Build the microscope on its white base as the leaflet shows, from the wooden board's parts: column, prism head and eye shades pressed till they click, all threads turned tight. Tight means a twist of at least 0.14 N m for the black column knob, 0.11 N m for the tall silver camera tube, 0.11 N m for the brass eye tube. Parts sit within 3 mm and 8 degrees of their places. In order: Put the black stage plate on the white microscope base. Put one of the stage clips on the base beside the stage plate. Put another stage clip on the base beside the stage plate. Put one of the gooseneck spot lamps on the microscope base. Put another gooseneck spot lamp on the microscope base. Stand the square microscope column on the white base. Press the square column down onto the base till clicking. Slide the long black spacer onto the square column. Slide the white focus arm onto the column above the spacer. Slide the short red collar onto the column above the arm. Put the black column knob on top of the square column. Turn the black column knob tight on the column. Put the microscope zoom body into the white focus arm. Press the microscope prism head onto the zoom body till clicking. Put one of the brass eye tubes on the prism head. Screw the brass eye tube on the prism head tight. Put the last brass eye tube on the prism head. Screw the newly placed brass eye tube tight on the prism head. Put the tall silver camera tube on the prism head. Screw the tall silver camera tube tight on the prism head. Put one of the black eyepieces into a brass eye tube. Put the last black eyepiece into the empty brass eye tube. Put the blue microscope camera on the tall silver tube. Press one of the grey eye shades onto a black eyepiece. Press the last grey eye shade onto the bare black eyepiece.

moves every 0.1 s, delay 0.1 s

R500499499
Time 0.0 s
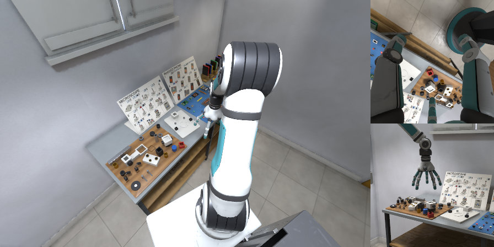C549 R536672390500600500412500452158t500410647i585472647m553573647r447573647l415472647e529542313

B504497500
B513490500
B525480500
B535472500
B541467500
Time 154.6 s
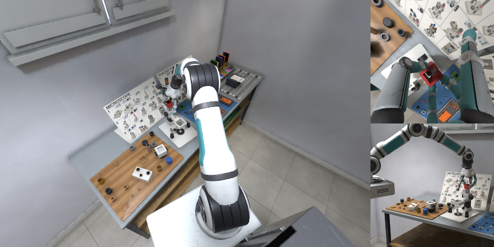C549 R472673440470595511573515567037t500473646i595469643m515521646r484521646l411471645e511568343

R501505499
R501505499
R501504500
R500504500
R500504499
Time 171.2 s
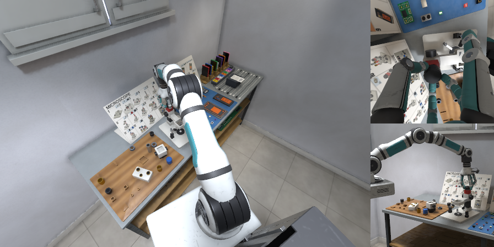C549 R471676440509600503467506406039t500473646i593470644m517522647r484522647l411471645e499580347

Rt500494500i512496492l484495491
Rt500497500i512496492m501502500r498502500l485495490
Ri510497493l488496491
R501499499499500502500i508498493l491497493
R502498499498500505500l494498495
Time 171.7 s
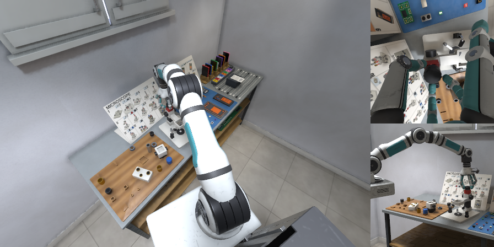C549 R471676440509600503467506406049t500468647i608465634m519526647r481526647l393465634e499580347

R502498500498500507500l497499497
R502497500498500506500i506498494
Rl498499498
R501499499499500501500l498499498
Ri504499496
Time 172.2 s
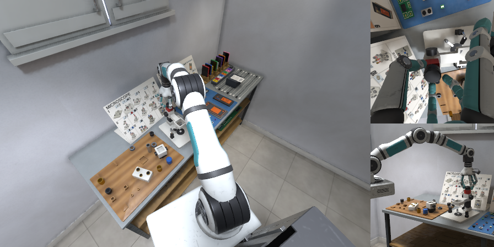C549 R472675440501600500467500406049t500468647i609465633m519526647r481526647l391465633e501579348

Rl496499496
Ri504499496l496499496
hold
Rt500501500i503499497m499498500r501499500
R501499499500502500500t500506498i502499498m496495498r504495498l498499498
R501499499500503500500t500502499i503499497m499498499r501499499l497499497
R501499499500503500500t500500501i502499498m500501500r500500501
R501499499500505500500t500498501i504499496r499502501
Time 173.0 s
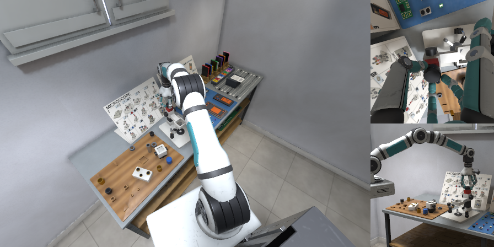C549 R472675440500600499464500407042t500471645i609465633m517523646r483524645l391465633e501580348

R501499499500507500500
R501499499500514500500
R501499499501524500500
R500499499501523500500
R500499499500512500500
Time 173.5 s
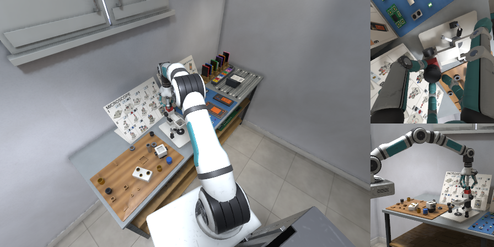C549 R472675440500600500440500420046t500469646i610465632m518525646r482525647l391465633e501580348

hold
hold
R501499499500501500500t500501500m500499500r501499500
R501499499500503500500t500504500m498496500r503496500
R501499499500503500500
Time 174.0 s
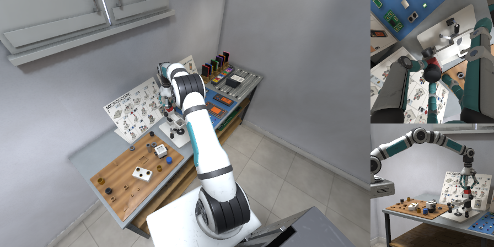C549 R472675440501600500434500425045t500470646i610465632m518525646r482525647l391465633e501580348

R501499499500503500500t500504500m497496500r503496500
R501499499500506500500t500504500m497496500r503496500
R501499499500510500500t500501500m499500500r500499500
R501499499500519500500t500506497i502499498m497496497r503495497l497499498
R501499499501530500500t500512494i499500500m493492495r506490494l501500500
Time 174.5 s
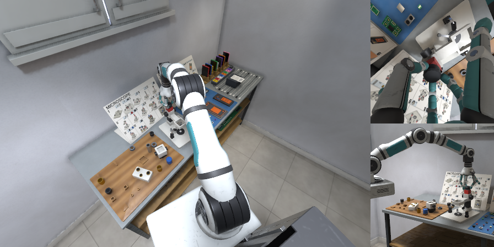C549 R472675440501600499425500434038t500473647i610465632m516521647r485522647l391465633e501580348

R501499499501541500500t500516492i496501503m491488493r508487493l504501503
R501499499500549500500i495501504m491489494l506502505
R501499500500552500500i496501503r509488493l506502505
R501498500501552500500i498501502l506502505
R501498499501552500500l506502504
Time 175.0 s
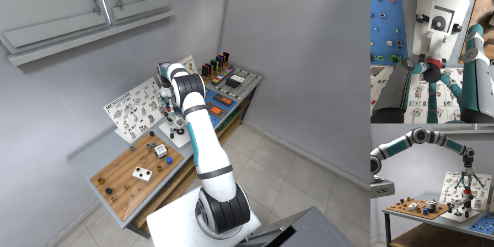C549 R472676440501600500401501511035t500475646i601467639m516520646r486521646l396466637e501580348

R501499499500552500500i499500500m490490494l506502504
R501499499500551500500
R501499499501551500500i498500501l506502503
R501499499501552500500i495502503
R501499499500554500500l505501502
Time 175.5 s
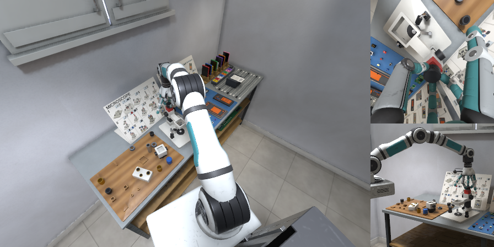C549 R472676440501600500452500588035t500475646i599468640m515520646r486521646l405469642e501579348

R501499499500554500500r508487493l505502502
R501499499501554500500i497501502
R501499499501554500500
R501499499500554500500
R501499499500554501500
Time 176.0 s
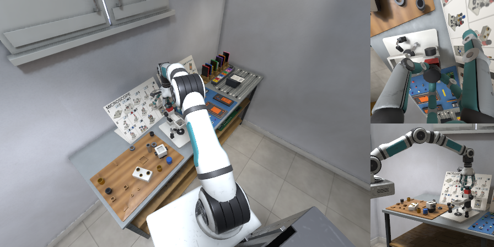C549 R472676440501600500548500588035t500475646i593470644m515520646r485521646l410471644e501580348

R501499499501554500500
R501499499500554500500
R501499499500554500500i501500499m489491494
R501499499500555500500
R501499499501555500500
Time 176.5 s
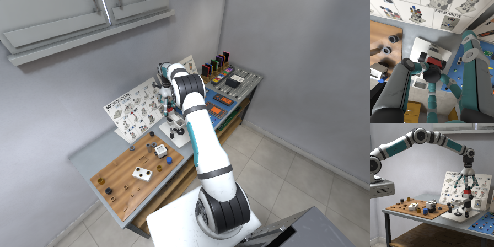C549 R472676440500600499600500506035t500475646i593470644m515520646r485521646l410471645e501580348

R501499499501554500500i498500501
R501499498500554500500
R500499499500554500500
R501499499500550500500
R501499499500532500500
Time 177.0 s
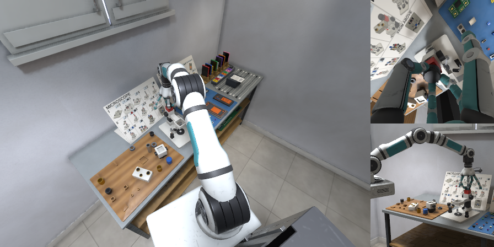C549 R472676440500600500559500419034t500475646i592470644m514520646r485521646l410471645e501580348

hold
hold
R501499499500499501500t500513494m492491495r509489494
R501499499500498501500t500506498m496496498r504495498
R501499499500497500500t500499500m500500501r500499500
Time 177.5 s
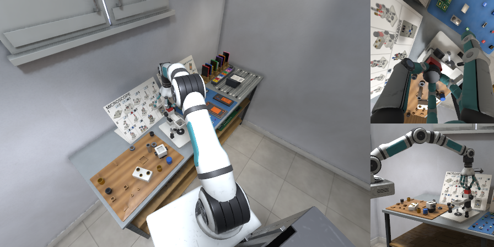C549 R472676440499600499543500410035t500475646i591470645m514520646r485521646l410471645e502580348

R501499499500496500500m500501500r500501500
R501499499500493500500m501501499r500501499
R501499499500489500500t500500499m501501499r500501499
R500499499500481500500t500499500i501500499m502502500r499502500l498499499
R500499499500471500500t500497500r499503500
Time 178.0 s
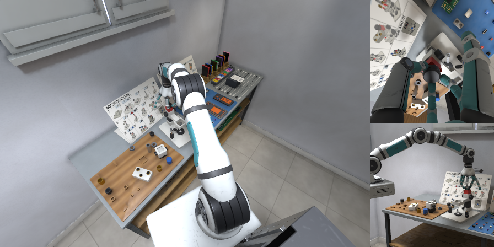C549 R472676440500600499556500417039t500473646i591470645m515522646r483522646l410471644e502580348

R501499499500460500500t500497500m502502500r499502500
R501499499500452500500t500498500i506498497l494498497
R501499499500449501500i513496492l487496492
R501499499500448501500i514495490l485495490
R501499499500448500500i512496491l486495490
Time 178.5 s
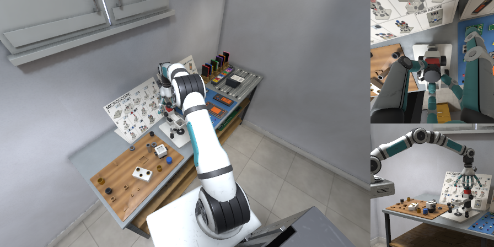C549 R472676440500600499599500483044t500470646i600468639m517524646r482524646l401468639e502580348

R501499499500448500500t500499500i509497492l490497493
R501499499500448500500i507498495l494498495
R501499500500448501500l497499497
R500499499500448501500
R501499499500448500500m501501500
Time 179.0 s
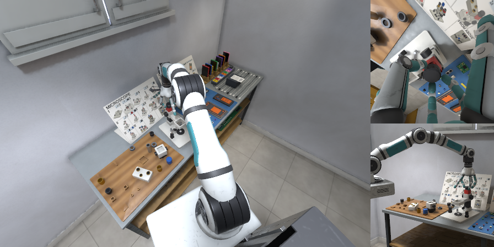C549 R472676440500600499569501572045t500469646i612464630m517524646r482524646l389464630e502580348

R501499499500448500500
R501499499500448500500l499500500
R501499499500448500500
R501499499500448501500
R501499499500448501500
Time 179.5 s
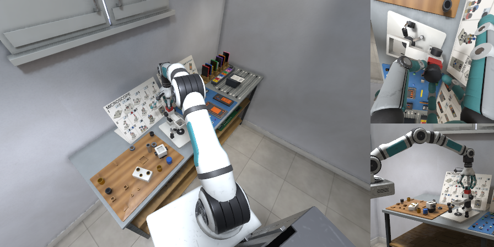C549 R472676440500600499470501596046t500469646i612464630m518525646r482524646l387463629e502580348

R501499500500448500500
R500499500500448500500
R500499499500448500500
R501499499500448500500
R501499499500448500500
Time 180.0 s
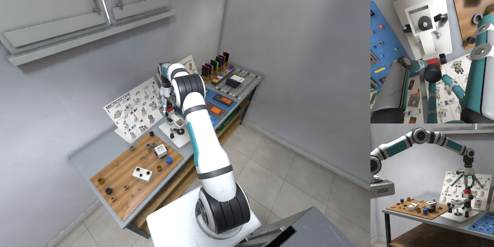C549 R472676440500600500408501539046t500469646i612464630m518525646r482524646l387464629e501580348

R501499499500448501500
R501499499500448501500
R501499499500448500500
R501499499500448500500
R500499499500448501500
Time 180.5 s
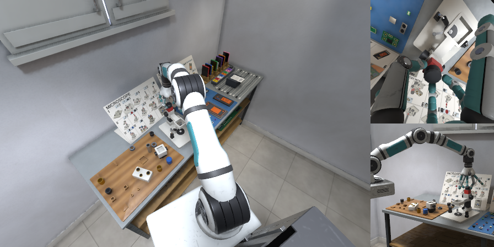C549 R472676440500600499416500446046t500469646i612464630m518525646r482524646l387464629e501580348

R501499499500451501500
R501499499501469500500
hold
hold
R501498499500500500500
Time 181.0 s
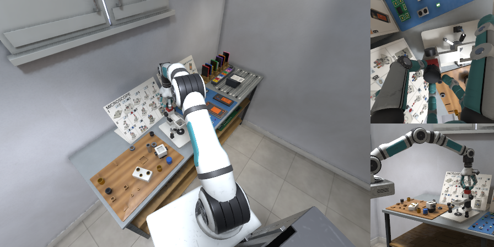C549 R472676440500600500458500409046t500469646i612464630m518525646r482524646l387464629e502580348

hold
hold
R500499499500502500500t500501500r501499500
R500499499500503500500t500504500m498497500r503496500
R501499499500503500500m496494500
R501499499500503500500t500504500m497495500r503496500
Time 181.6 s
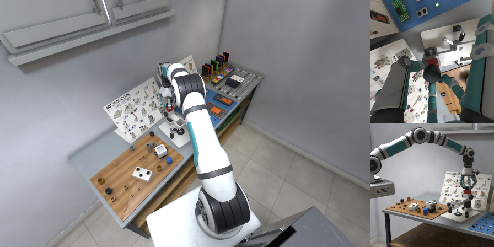C549 R472676440500600500456500410042t500471646i612464630m517524646r483523647l387464629e501580348

R501499500500506500500t500504500r501500500
R501500500500510500500t500502500m500501500r500500499
R501500499500520500500t500505498i499500501m496496498r503494498l501500501
R501499499500530500500t500510495i495501504m493492495r506489495l504501504
R501499499500540500500t500510495i494502505m492491495r507489495l507502506
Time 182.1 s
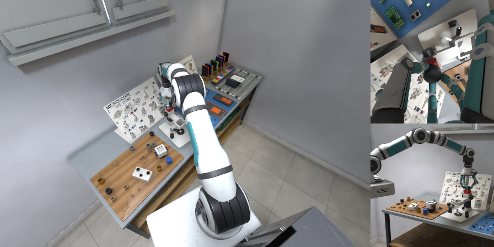C549 R472676440500600499431500428036t500475646i611464631m516520646r485522647l388464630e501580348

R501499500500547500500t500512494i494502505m491490495r508488494l507502506
R501498500501551500500t500513493i494502505m491490494r508487493l506502505
R501499500501552500500i494502505l506502505
R501499500500552500500i494502504l506502505
R501498500500552500500i494502504m490490494
